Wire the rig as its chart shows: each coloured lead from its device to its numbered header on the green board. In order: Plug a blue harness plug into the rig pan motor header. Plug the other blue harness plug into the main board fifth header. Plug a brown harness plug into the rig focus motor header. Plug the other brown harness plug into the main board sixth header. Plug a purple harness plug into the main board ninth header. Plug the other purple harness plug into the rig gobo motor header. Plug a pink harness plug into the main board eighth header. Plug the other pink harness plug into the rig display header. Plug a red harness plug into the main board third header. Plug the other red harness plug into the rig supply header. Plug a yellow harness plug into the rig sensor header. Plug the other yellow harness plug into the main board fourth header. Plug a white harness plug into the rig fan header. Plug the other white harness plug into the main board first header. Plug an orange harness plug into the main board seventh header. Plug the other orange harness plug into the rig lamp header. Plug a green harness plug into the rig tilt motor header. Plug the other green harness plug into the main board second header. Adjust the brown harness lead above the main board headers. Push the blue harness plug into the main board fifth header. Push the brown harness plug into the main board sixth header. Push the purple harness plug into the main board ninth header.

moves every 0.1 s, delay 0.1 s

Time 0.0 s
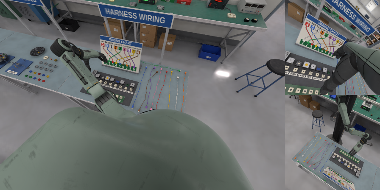C562 R417636386500600500556500583115t519487648i527625649m505626650r484626645e455620303 E533562

hold
Rm500498500
Ri497500500m500477498r500488501
Ri495500500m501448482r500451492
Ri493500499m502436455r502430465
Rm502455450r503442438
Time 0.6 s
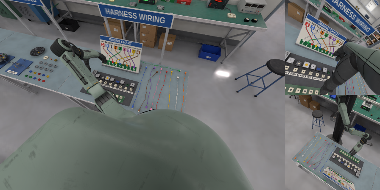C562 R417636386500600500556500583105t519487648i524625649m505597646r484605646e455620303 E533562

Rm502482466r503474446
hold
Rm500499492r500500492
Ri500501500
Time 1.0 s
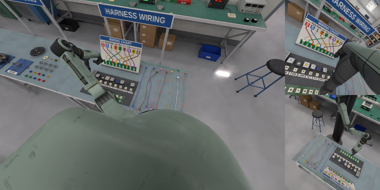C562 R417636386500600500556500583081t520487647i520621650m508553595r486548582e455620303 E533562

R508500503501501501500t500503501i500497500
R521500507502503502500t500507501i500493500
R537500513502506502500t500510501i500491500
R549500518503509502500t500511500i500491500
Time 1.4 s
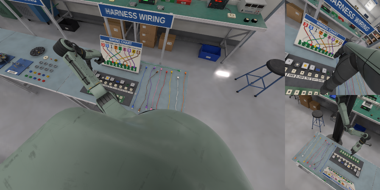C562 R422636388499600502557499582075t520490648i520617650m507552590r486548580e458622303 E533562

R556501521503510502500t500510500i500491500
R558500521502510501500t500510500i500490500
R559500521501511500500t500510500i500489500
R559500520500511500500t500511500i500489500
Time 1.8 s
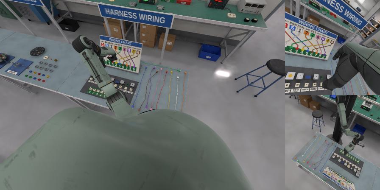C562 R445636396496600506569499573055t520504649i520604650m507552590r486548580e468626307 E533562

R560500518500511500500t500511500i500489500
R561500516501511500500t500510500i500489500
R561500514501511499500t500510500i500489500
R561500511500511499500t499510500i500489500
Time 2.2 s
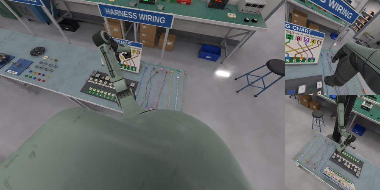C562 R472636404496600507580499560035t520517649i520590650m507552590r486548580e480626312 E533562

R562500508500511499500t500510500i500495500
R562501506501511499500t500510500i500495500
R562501503501511500500t501502499i501495499r500500499
R563500500500511500500t501512497i502482496m500500497r500500497
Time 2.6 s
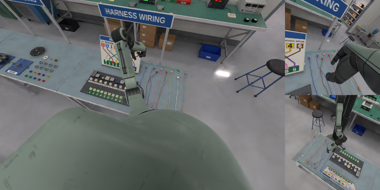C562 R499636408498600508589498546018t519530649i520581650m508552590r486548580e492627316 E533562

R563500498500511499500t500501500i500498500m501500500r500500499
R562500496500511499500t499501501m500500501r500500501
R562500493500511499500t500501500i500502500m500500501r500500501
R562500490501511499500t501514496i502487496m500500497r500501498
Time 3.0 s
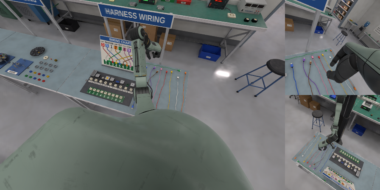C562 R527637407499600508595499530011t520534648i521574650m508552589r487548579e505627317 E533562

R561500487501511499500t500501500i500503500m500501500r500500501
R561500485500511500500m500500501r500500501
R560500483500511500500i498510503
R559500481500511499500
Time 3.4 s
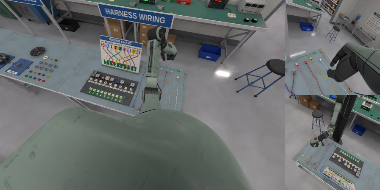C562 R554637402500600509599499514007t520538648i521574649m508553589r487548580e517628317 E533562

R558500478500511499500
R557500475500511499500
R556500473499511499500
R555500471499511499500
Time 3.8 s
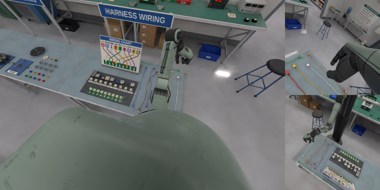C562 R580637392502600509600498497011t520535648i520578650m508552590r487548580e529628314 E533562

R554500469500511500500
R553501467500511500500
R551500464500511499500
R550500462500511499500
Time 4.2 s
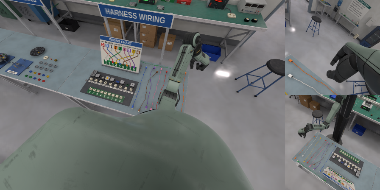C562 R605637378503600508598499480011t520535648i520578650m508552590r487548580e541627310 E533562

R548500460499511499500
R546500458499511500500
R544500456499511500500
R543500455499511499500
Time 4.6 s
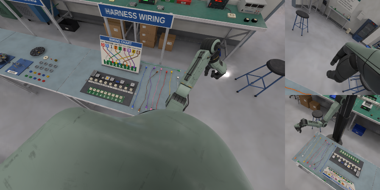C562 R626637360504600507593499464011t520535648i520578650m508552590r487548580e552627304 E533562

R541500453500511499500
R539500451500511500500
R536501449499511500500
R534501448499511500500
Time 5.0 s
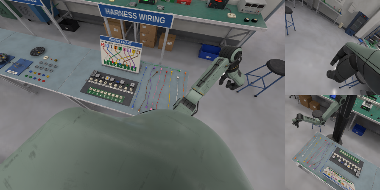C562 R644637339505600506586499449011t520535648i520578650m508552590r487548580e562627296 E533562

R532501447499511500500
R531500446499511500500
R528500445499511500500
R526500443499511500500
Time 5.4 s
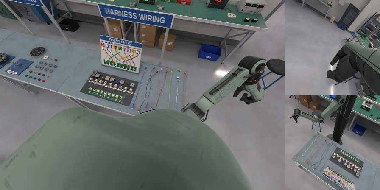C562 R659638315505600504576499435011t520535648i520578650m508552590r487548580e570626287 E533562

R523500442499511500500
R521500441499511500500
R519500441499511500500
R517500440499511500500
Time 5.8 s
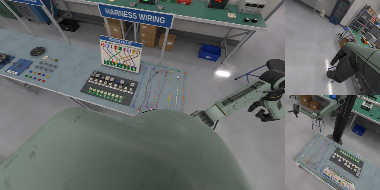C562 R669638289505600503564499424011t520535648i520578650m508552590r487548580e577626276 E533562

R514500439499511500500
R511500439499511500500
R508500439499511500500
R506500438499511501500
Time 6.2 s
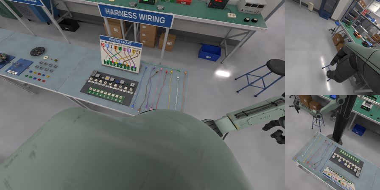C562 R675638262504600501551499414011t520535648i520578650m508552590r487548580e582625265 E533562

R504500437499511501500
R501500437499511501500
R499500438499511501500
R496500438499511501500
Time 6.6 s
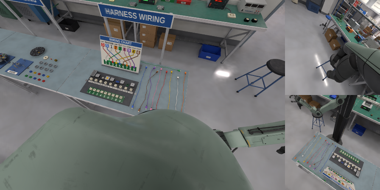C562 R677638234503600500535499406011t520535648i520578650m508552590r487548580e586624253 E533562

R494500438500511501500
R491500438500511501500
R489500438499510501500
R486500439499510501500
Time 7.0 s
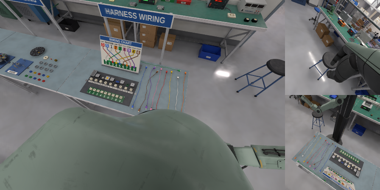C562 R674638206501600500519500402011t520535648i520578650m508552590r487548580e588622239 E533562

R489500456499508501500
R495500482
hold
hold
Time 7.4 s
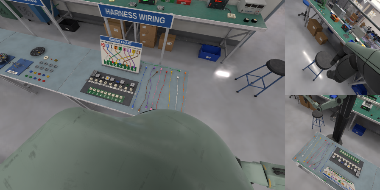C562 R670639188500600500508500400011t520535648i520578650m508552590r487548580e588621231 E533562

hold
hold
R491500473500505501500
R483500448501509501500
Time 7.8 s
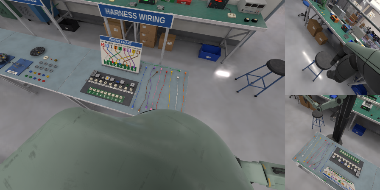C562 R670638188500600499509499400011t520535648i520578650m508552590r487548580e588621231 E533562

R478500439501511501500
R477500440501511502500
R476500441501511504500
R477499443501510506500
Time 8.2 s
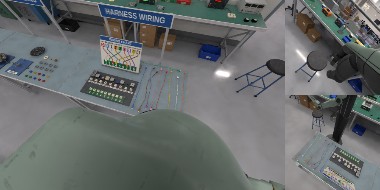C562 R661639164497600501493501400011t520535648i520578650m508552590r487548580e587619219 E533562

R481500450503509509500
R484500456504508510500
R490500470503505509500
R496500486503502507500
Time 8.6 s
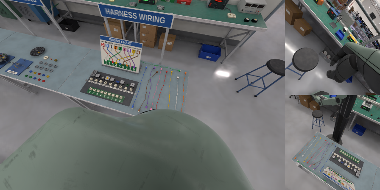C562 R652639141485599507479504402011t520535648i520578650m508552590r487548580e589607204 E533562

R499499497501501504500
R500499501500500501500
hold
hold
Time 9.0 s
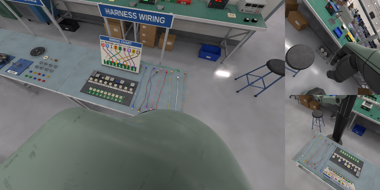C562 R650639138478597511476505403011t520535648i520578650m508552590r487548580e591601201 E533562

hold
B500500503
B500500510
R499499501 B500500519
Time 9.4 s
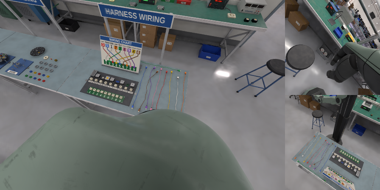C562 R650639138479597511477505403011t520535648i520578650m508552590r487548580e591601201 E533562

B500500527
R500500501 B500500534
R501500501 B500500541
B500500548
